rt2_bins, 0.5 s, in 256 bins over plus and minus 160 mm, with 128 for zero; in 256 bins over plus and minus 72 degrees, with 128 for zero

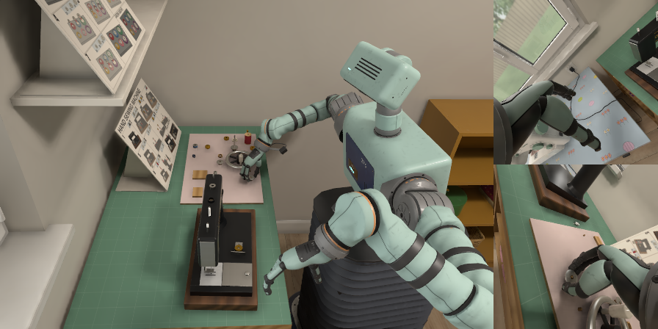R 342 -369 23, 0 0 -100, 91 42 0, 23, tips 13 22 104, 20 56 105, 5 57 105. L 413 362 343, 0 0 -100, -100 0 0, 81, tips 13 10 103, 18 -89 104, 3 -90 105. Base. Camera 604 809 966, -16 -79 -59, -98 18 3

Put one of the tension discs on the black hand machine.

0 129 130 142 128 128 128 233 128 129 128 128 127 127 128 127 127 128 128 128 128 128 128 0 128 128 128 128 128 128 128 128 128 128 128 128
